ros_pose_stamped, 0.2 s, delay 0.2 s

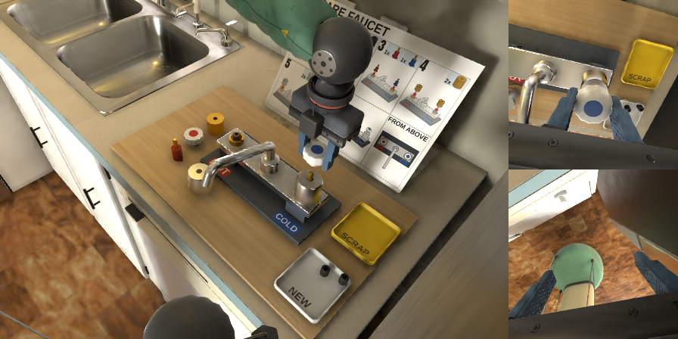R 467 -277 981, 0 0 -100, 0 -100 0, 110. L 800 -74 1089, 0 0 -100, 22 -97 0, 44. Base. Camera 451 -398 1575, 37 54 -75, 85 -53 3
right_pose: {position: {x: 0.4666, y: -0.2765, z: 0.9812}, orientation: {x: -1.000, y: 0.000, z: 0.001, w: 0.000}}
right_gripper: {position: 0.1100}
left_pose: {position: {x: 0.8002, y: -0.0736, z: 1.0886}, orientation: {x: 0.994, y: 0.112, z: 0.001, w: 0.000}}
left_gripper: {position: 0.0438}
base: {forward: 0.0000, left: 0.0000, turn_left: 0.000}

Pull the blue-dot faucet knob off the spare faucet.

right_pose: {position: {x: 0.4678, y: -0.2763, z: 0.9807}, orientation: {x: -1.000, y: 0.000, z: 0.001, w: 0.000}}
left_pose: {position: {x: 0.8665, y: -0.0254, z: 1.0171}, orientation: {x: 0.994, y: 0.112, z: 0.001, w: 0.000}}
left_gripper: {position: 0.0342}
